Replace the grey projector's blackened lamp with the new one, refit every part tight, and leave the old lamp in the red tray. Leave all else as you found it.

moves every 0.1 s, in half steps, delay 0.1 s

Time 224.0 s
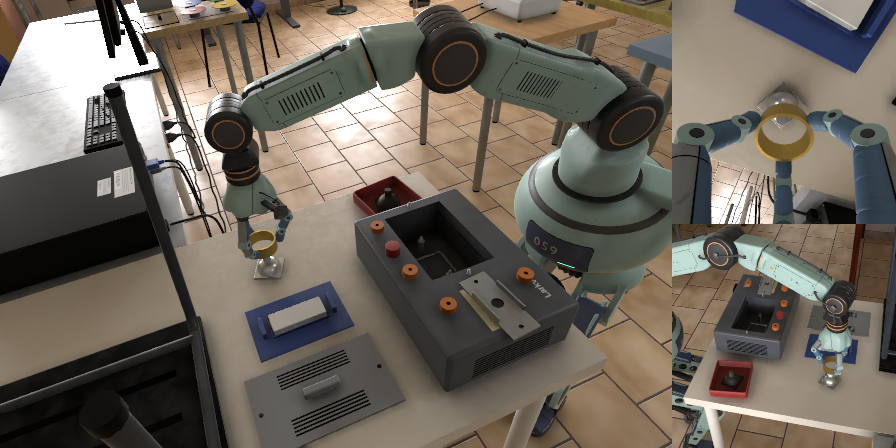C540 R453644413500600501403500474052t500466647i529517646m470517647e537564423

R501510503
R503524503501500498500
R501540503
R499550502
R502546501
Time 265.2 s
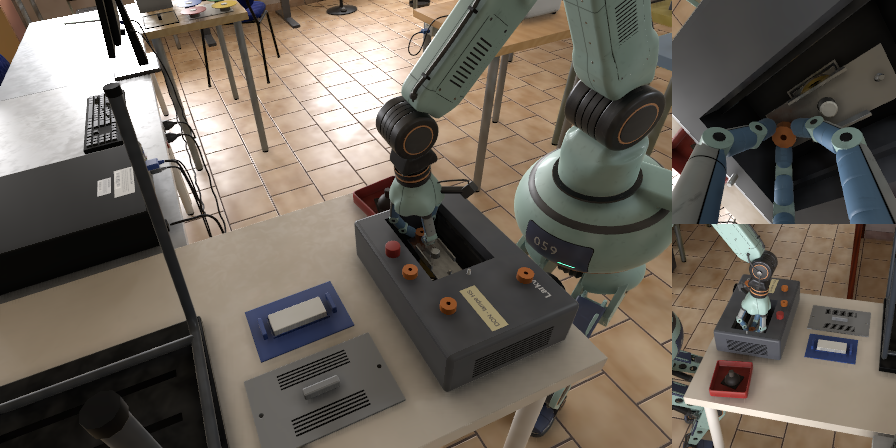C540 R530646413515598515431521431019t500482647i515508646m485509646e580523419

R501496498500444500500t500496500i504502500m496503500
R503494499500418500500
R504494499500396500500
R506494502500388500500t500499499i501501500
R504496501500386500500i501501500
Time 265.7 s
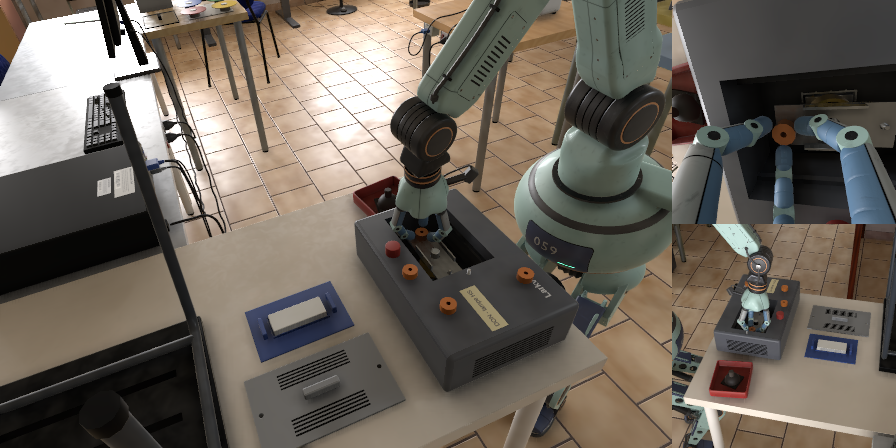C540 R530645413504598521484521404028t500478647i519510646m481511646e584520419

R504498501500384500500i501501500
R504500501500384500500
R504502501500386500500i500501500
R503506503500394500500
R501508504500410500500t500505500i496498500m504498500
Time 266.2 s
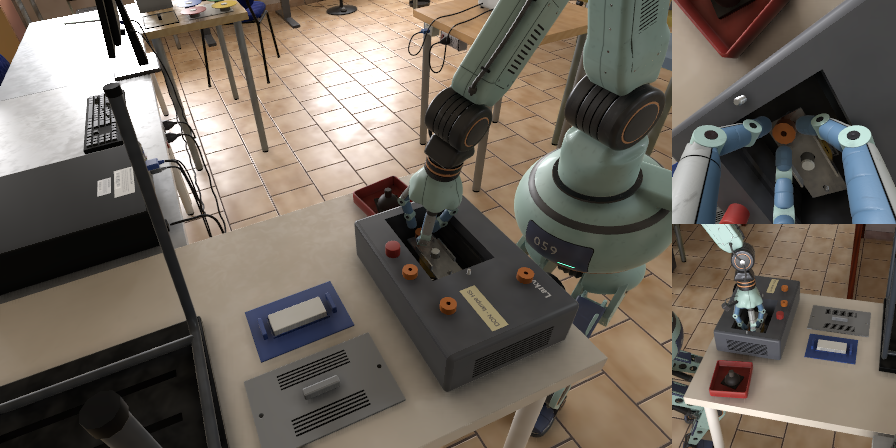C540 R530645413484598513579521442030t500477646i520511646m480511647e593516423

R499506504499430502500
R501504503499452502500i496498500m504498500
R502500501500478500500t500502500i496498500m504497500
R501500498501496498500t500499500i496498500m502499500
R500500500500510500500t500501500i499500500m501499500
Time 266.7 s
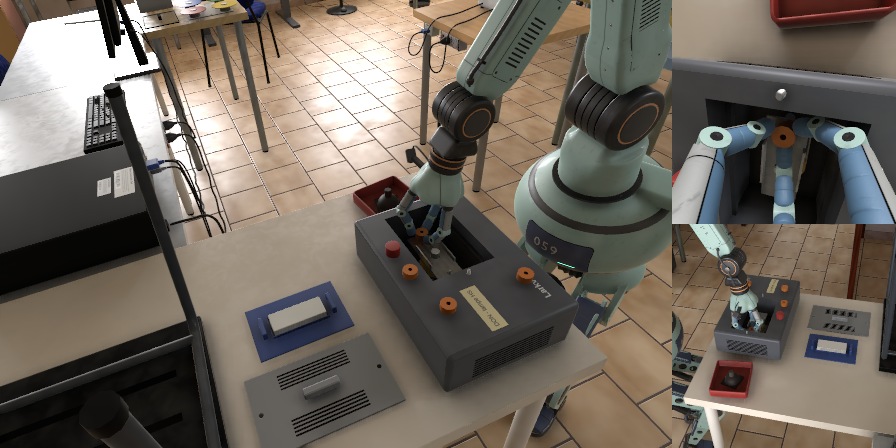C540 R530646413479598501598521494022t500481647i516509647m483510647e595515424

R501500498500530500500t500506498i495497497m505497497
R499502497500558500500t500510496i490494494m511494494
R499502497500584500500t500511495i488494493m512493493
R498500495500602500500t500509496i490495495m509494495
R497500497500612500500t500509496i488495495m510493495
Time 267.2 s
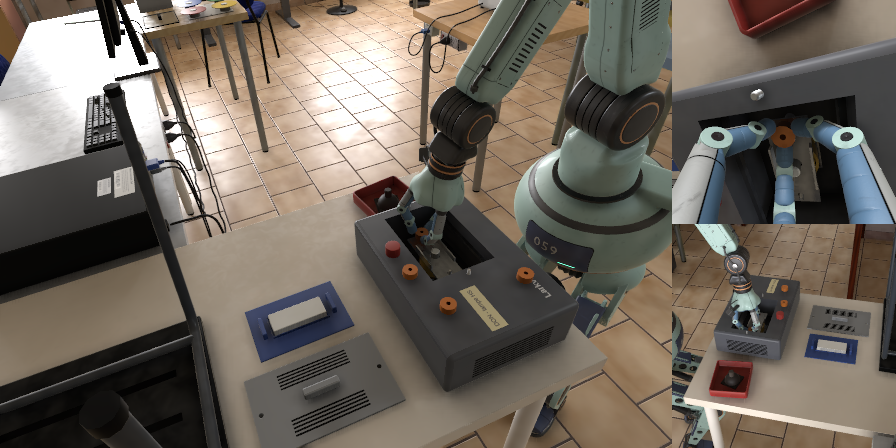C540 R530646413482598510587521455019t500482647i516508646m485509646e594516423

R497500497500618500500t500510495i487495493m511492494
R496500499500618500500t500511495i486494493m512491493
R496500499500618500500
R496500499500612500500
R496500501500608500500
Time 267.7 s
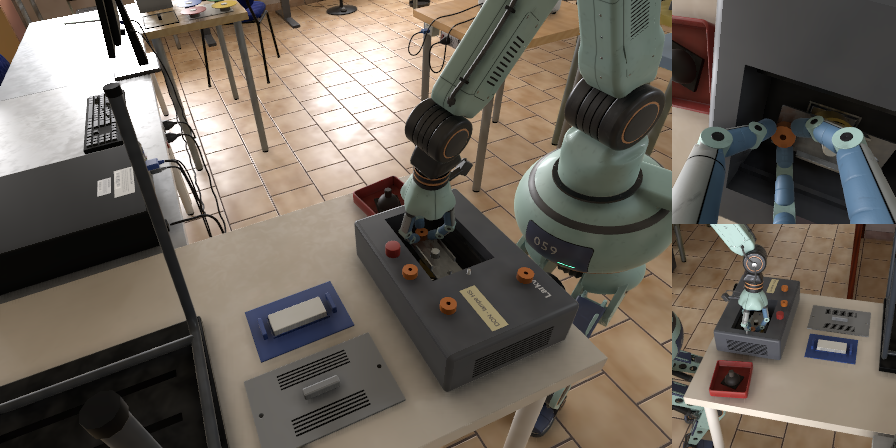C540 R530646413500598521500521402019t500482646i515508646m485509646e585520419

R496500501500592500500
R497500501500570500500
R497500501500542500500t500506498i492497497m507495497
R499498502500512500500t500501500i499500500m501499500
R500498500500480500500t500498500i502501500m498501500
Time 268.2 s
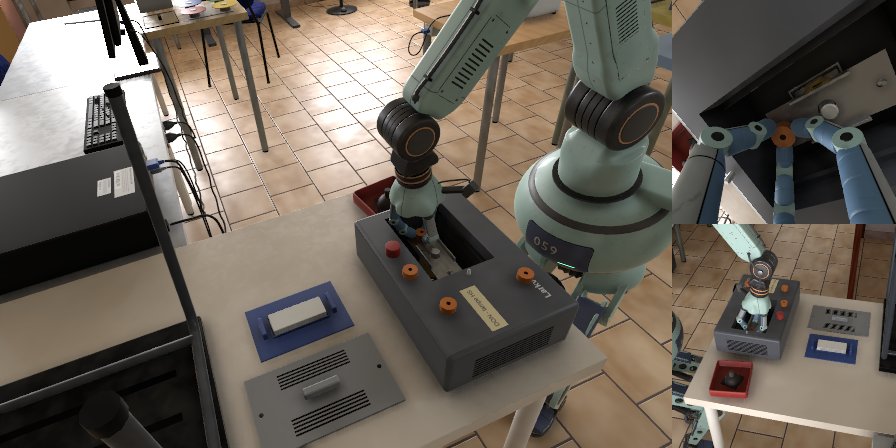C540 R530646413515598516433522429019t500482646i515508646m485509646e579523419

R501498498500448500500t500496500i503502500m496502500
R503496499500422500500
R504492499500402500500
R504492499500390500500i502501500
R504494499500384500500i501501500m499500500
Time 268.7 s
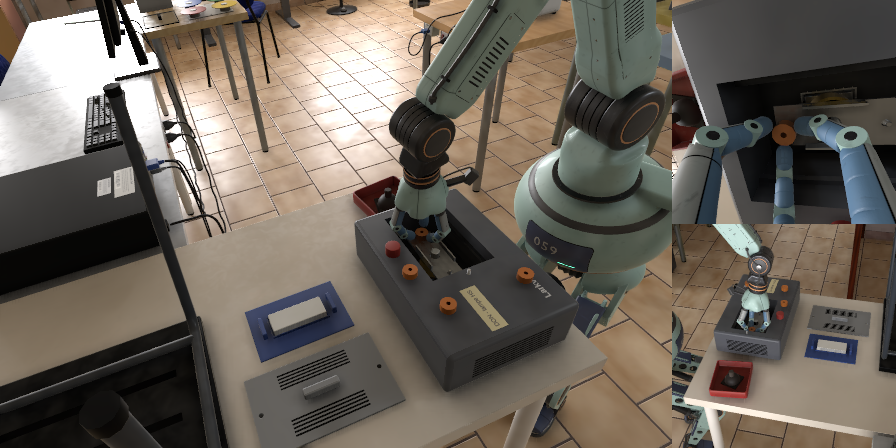C540 R530645413505598521479522405027t500478647i519510647m481511646e584521419

R504498501500384500500t500499500i501501500
R503500503500384500500m499500500
R503502503500386500500
R503506503500392500500
R501508503500404500500t500505500i495498500m504498500
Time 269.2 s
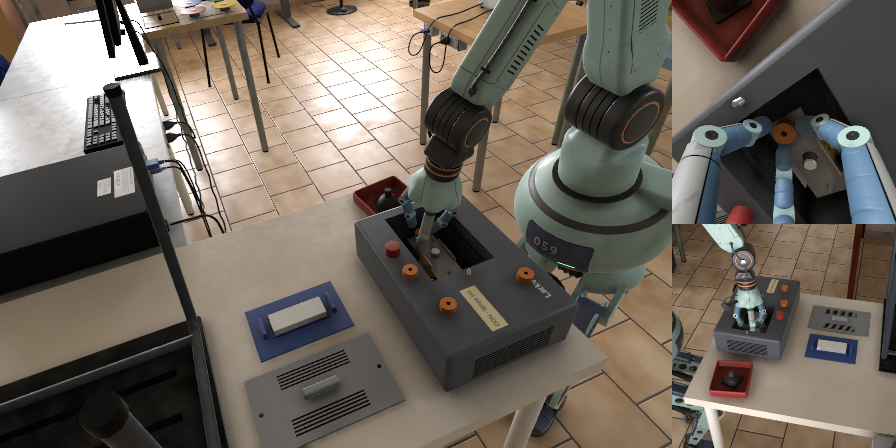C540 R530645413484598514576521439029t500477647i520511647m480511646e593516423

R501506503500422500500
R501504503500446500500t500505500
R499502502500474500500t500503500i495497500m504497500
Rt500500499i500499500m504497500
R500500500500508500500t500504498i496497498m504498498
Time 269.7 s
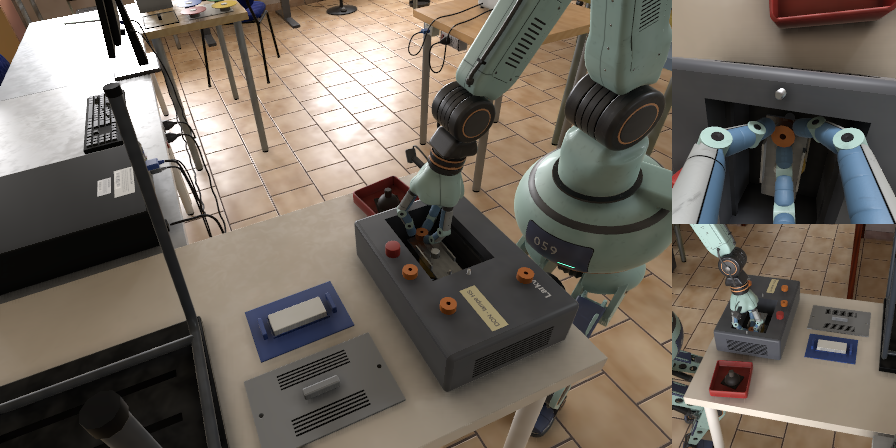C540 R530646413479598502598521494022t500481647i516510647m484510647e595516424

R501502498500524500500t500508496i491494494m508495495
R499502497500552500500t500510496i488493494m511494494
R499500497500580500500i490495495m508494495
R497500497500600500500
R497500497500612500500t500510496i489494494m509493495
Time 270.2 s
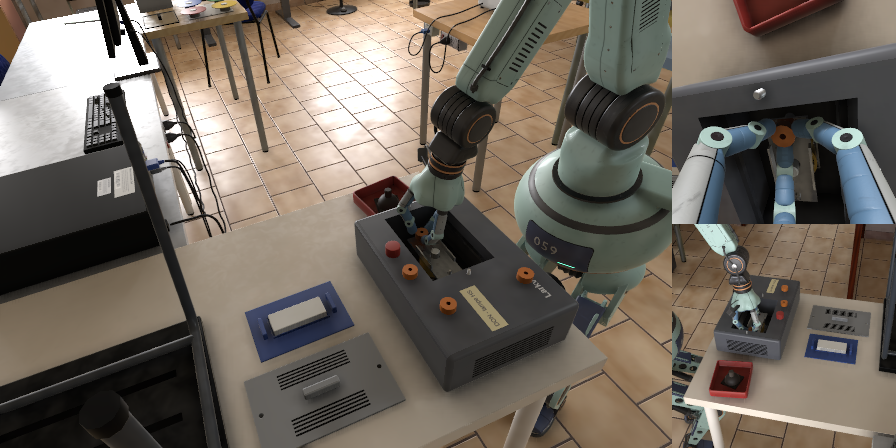C540 R530646413481598509588521458019t500482646i515509646m486510646e594516423

R497500497500616500500t500510496i488492493m511491494
R496500499500616500500t500511495i487492492m512491493
R496500499500618500500i487492493
R496500501500614500500
R496500501500608500500
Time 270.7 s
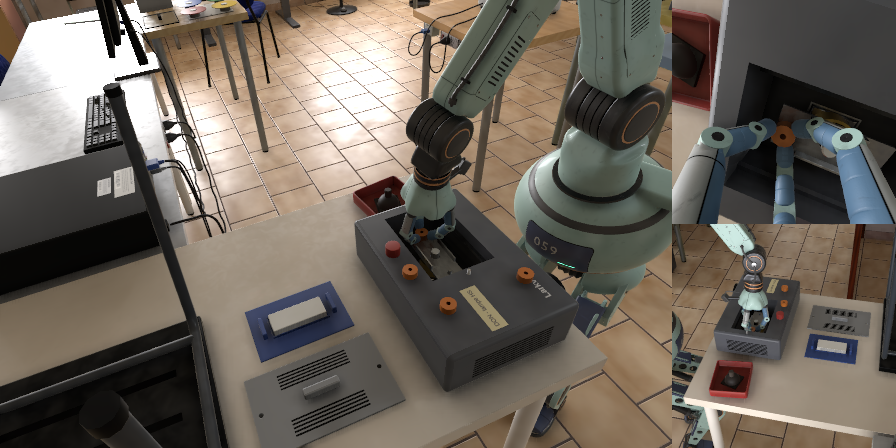C540 R530646413499598522504522402018t500482646i514509646m486510646e585520419

R497500501500598500500
R497500501500576500500
R497500501500550500500
R500500500499526502500m511490493
R500500500
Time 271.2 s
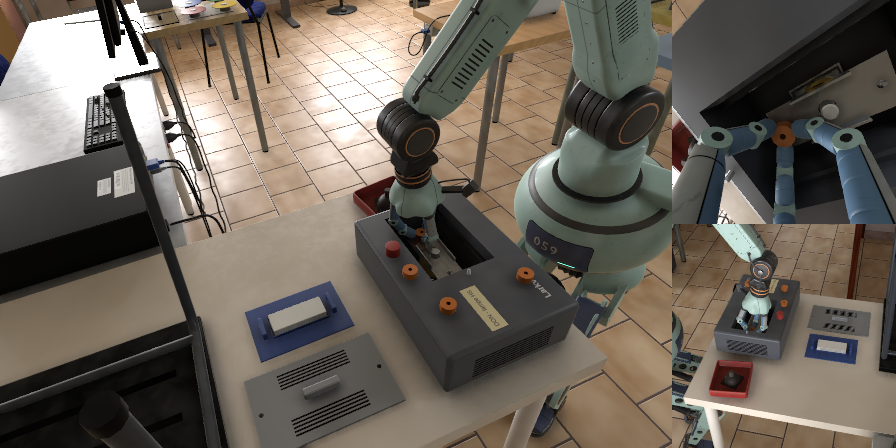C540 R530646413515598516433522429018t500482646i514509646m486510646e579523419

hold
Rt500509496i489493494m509491494
hold
Rt500507497i491494496m507492496
Rt500508497
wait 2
R500502500500494500500t500505498i494496497m505495497
R500502500500482500500t500501499i499499499m501499499
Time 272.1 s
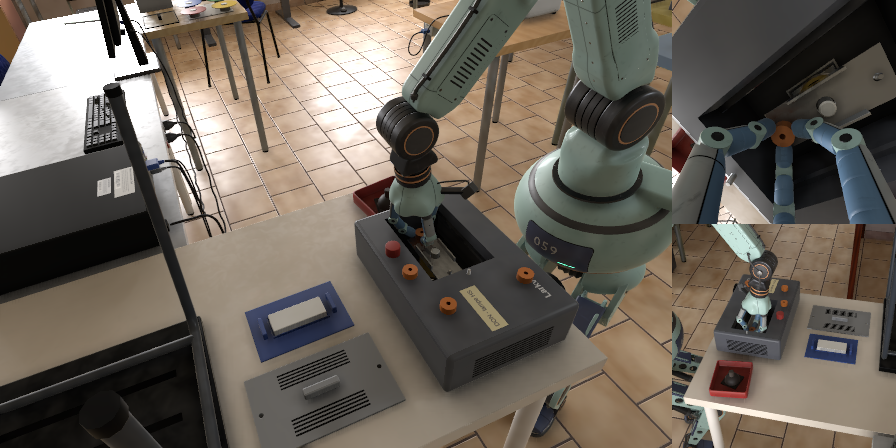C540 R530646413515598515430521431019t500482647i514509647m485509646e580523419

R502498501500458500500t500499500i501501500m499501500
R502496501500434500500t500497500i503502500m497502500
R504494499500410500500t500496500i504501500m497502500
R504492499500394500500
R504494501500384500500i503501500
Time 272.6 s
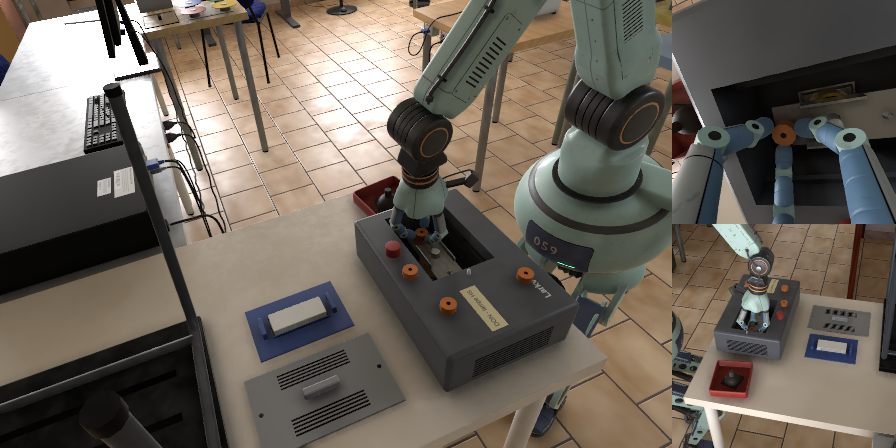C540 R530646413508598519462521410024t500479647i516511647m483510646e583521419

R504496501500384500500
R504500501500384500500i501500500
R504502501502386501500
R503504503502390501500m499501500
R501506503500396500500t500504500i497498500m503499500
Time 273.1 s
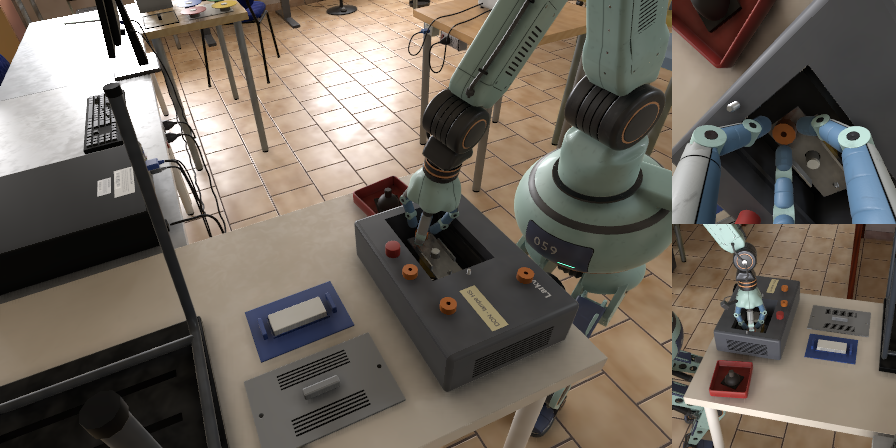C540 R530645413485598515570521432029t500477647i520512647m481511646e592517422

R501506503500416500500t500505500i496497500m504498500
R499504504500438500500t500505500i496497500
R499504502500462500500i495497500m504497500
Rt500499500i495497500m500499500
R500502500500504500500t500503499i497498499m503498499
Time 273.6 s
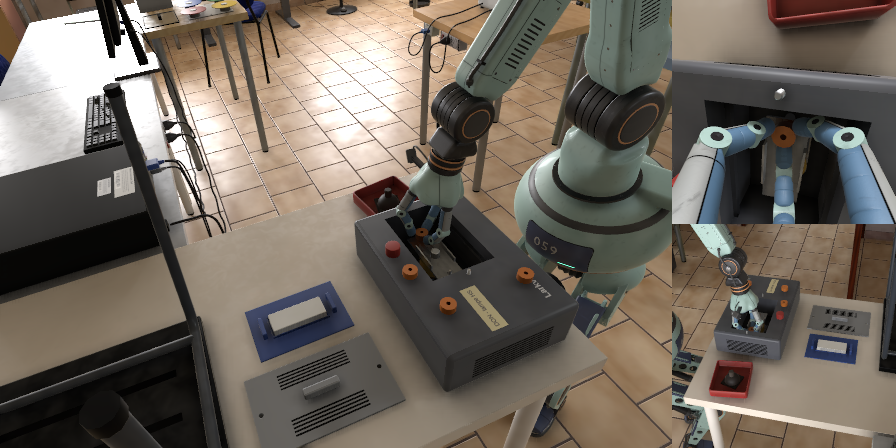C540 R530646413479598502598521493022t500481647i516509647m483510647e595516424

R500500500500516500500t500508497i492496496m509496496
R501500498500540500500t500512495i488493493m514493493
R499500497500568500500t500509496i490495494m511494494
R499500497500592500500i491496495m509494495
R499500497500610500500t500509496i489495494m510493495
